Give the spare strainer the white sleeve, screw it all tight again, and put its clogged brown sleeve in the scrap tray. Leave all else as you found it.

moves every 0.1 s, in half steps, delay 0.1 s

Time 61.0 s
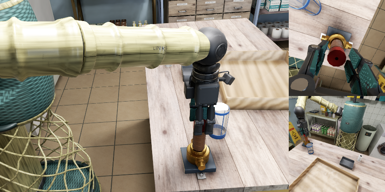C535 R533621394500600500506500400049e433534334

hold
R498500502500544500500
R498500500500588500500e500478512
R498500500498604500500
R500500500498606500500e501472518
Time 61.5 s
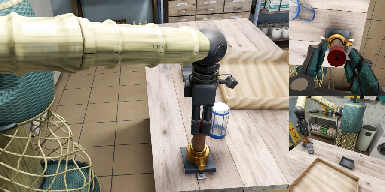C535 R533621394500600500474501404049e433532335

R500498502500606500500
R500498502500606500500
R500498502498606500500e502468525
R500500502498604500500
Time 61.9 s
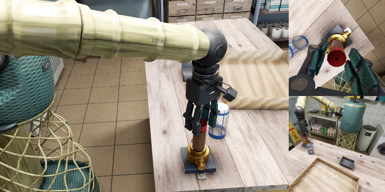C535 R533621394500600500408500461049e433523341

R500500500500606500500
R500498500500608500500e502460533
R498498502498610500500
R498498502498610500500e503458539
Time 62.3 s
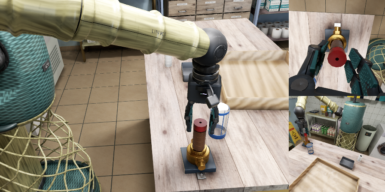C535 R533621394500600500405500530049e433517346

R500498502500610500500
R500500500500610500500
R500500500500610500500e504458554
R500498502498610500500
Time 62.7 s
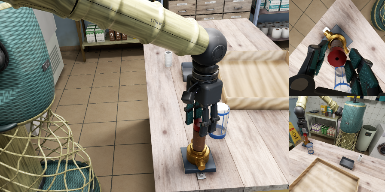C535 R533621394500600500459500591049e434507356

R500498502498610500500e507458562
R500498502498610500500
R500498500500610500500
R500498500500610500500e509464571
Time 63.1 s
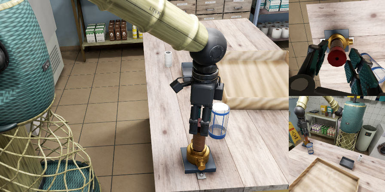C535 R533621394500600500540500592049e436498370

R500498502498610500500
R500500502498610500500e513470582
R500500502500610500500
R500498500500610500500
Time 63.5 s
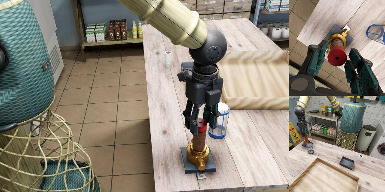C535 R533621394500600500598500522049e439490391

R500498500500610500500e515484586
R500500502498610500500
R500500502498610500500e516494588
R500498502498608500500
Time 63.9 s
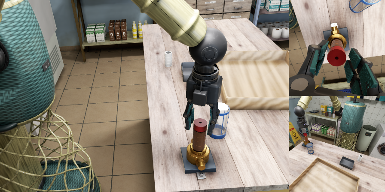C535 R533621394500600500587500450049e442487406

R498500500500608500500
R500500500500610500474e519510585
R500500502500582500500
R500498502498536500500
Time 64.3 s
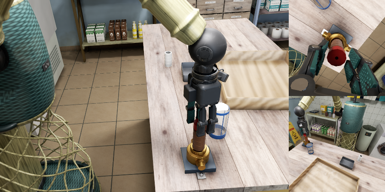C535 R533622394500600500521500402043e445488424

R500498500498508500500
R500498502
hold
R500498500
hold
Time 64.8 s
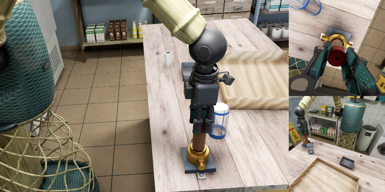C535 R533621394500600501505501400033e446489428

R500498500500470500500
R500496500500426500500
R500496500500398500500e480488419
R500494500500390500500
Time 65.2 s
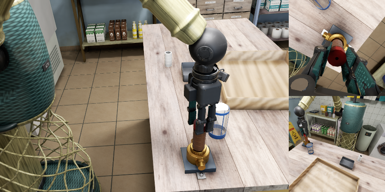C535 R533621394500600500540500408033e445488423

R500494500500390500500e478496409
R500494500500390500500
R500494500500390500500
R500494500502390500500e480514409
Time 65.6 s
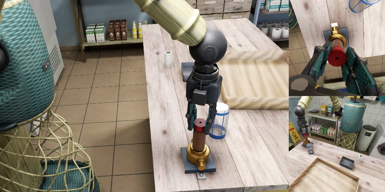C535 R533621394500600500598500479033e440488399

R500494500502390500500
R500494500502390500500e482524409
R500494500502390500500
R500494500502390500500e486534412
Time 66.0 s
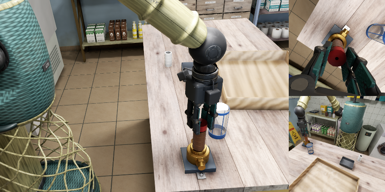C535 R533621394500600500587500550033e438491385

R500494500502390502500
R500494500502390502500e490542421
R500494500502390502500
R500494500502390502500e493546430
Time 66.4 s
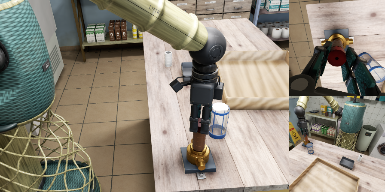C535 R533621394501600500521500598033e435499368

R500494500502390502500
R500494500500390502500e494548442
R500494500500390502500
R500494500502390502500
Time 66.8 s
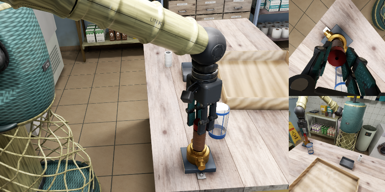C535 R533621394501600500442501581033e433509354

R500494500500390502500e500544457
R500494500500390502500
R500498500502392502500
R500502502502394502500e500542469
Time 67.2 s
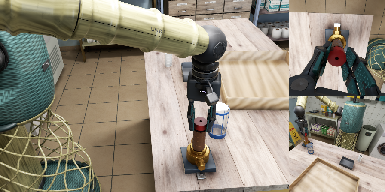C535 R533620394500600500401500511033e433518345

R498502502500394500500
R498502502500394500500e500536476
R500500502500394500500
R500500502502396500500
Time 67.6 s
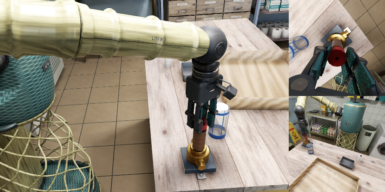C535 R533620394500600500423500436033e433526339

R498500500502396500500e500532480
R500500502500394500500
R500502502500408500500e503528486
R500500502500448500500
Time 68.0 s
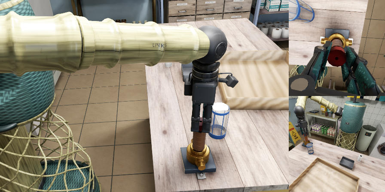C535 R533620394500600500490500400033e433532335

hold
R500498502500498500500
hold
hold
R500482502
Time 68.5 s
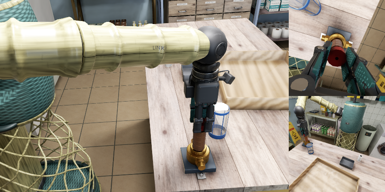C535 R533620394500600500505500400033e433535334

R497468506500502500500
R486462530500504500500
R473470558500506500500
R464482583498508500500e510476522
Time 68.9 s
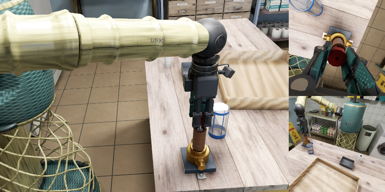C535 R532615396500600501503501400033e432532334

R458500594500510502500
R459526592500508502500
R462550585502508500500
R471576568502508500500e534512523
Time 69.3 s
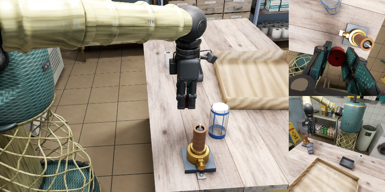C535 R524615415500600499497499400033e435527340

R479592549502508500500e539524519
R486604532502508500500e538530515
R490606523500508500500e538534513
R492602513500508500500e536538513
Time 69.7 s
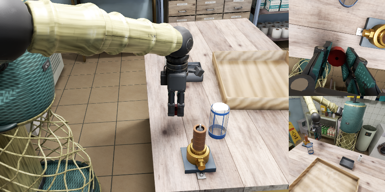C535 R519634426500600500491500400033e443530345

R497596508500508498500e532536512
R498570502500506498500
R498542500500504500518
R498516500
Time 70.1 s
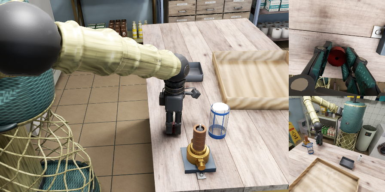C535 R518654428500600500485500401033e451538348

hold
hold
hold
hold
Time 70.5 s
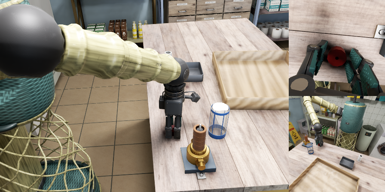C535 R518656428500600500485500401051e451538349

hold
R500468502
R502432500e477474490
R503406496e466464486
R503396492e464462487
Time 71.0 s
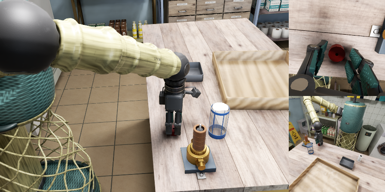C535 R518649428500600500485500401052e449536347

R509394483500500500500e460464485
R516398470e459470480
R521408451e461480479
R528422434e464490475
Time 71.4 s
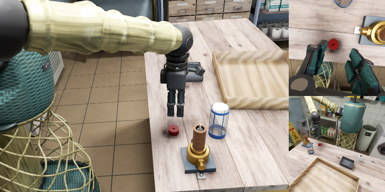C535 R520627424500600500485500401052e440528344

R537450419e471504472
R541476408e480514474
R544498404e486520475
R538514414e492524478
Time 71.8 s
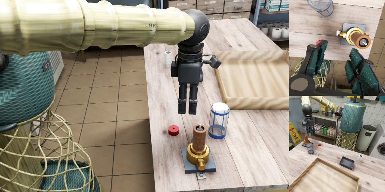C535 R527614407500600500485500401052e433528338

R525540444e503528486
R511560474e511526494
R503562492e513522496
R500552500498500500476
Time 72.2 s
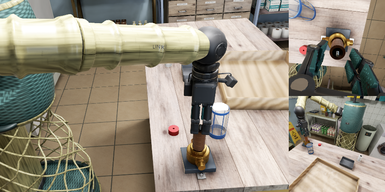C535 R533622394500600501485500401052e433534334

R500530502
R499510504500498498500
hold
hold
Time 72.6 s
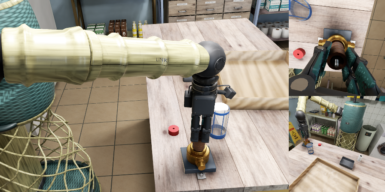C535 R533629394500600500485500401034e435536334

R500492502500500500493
R500480502500500500504
R500452502
R499420504e486476501
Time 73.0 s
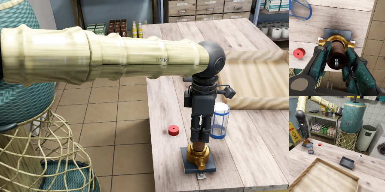C535 R533629394500600500485500401034e435536334

R500394502500502500500e479468502
R499378504e480464507
R499398514500502500500e490466512
R502434531498502500500e504472521
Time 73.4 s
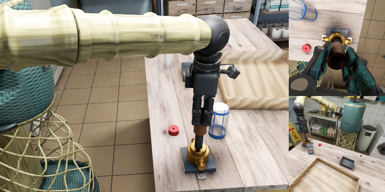C535 R533610394500600501484501401034e431530335

R507482562e526476537
R513498594500502500500e541476552
R512496610e546476559
R510492614500502500500e548478562
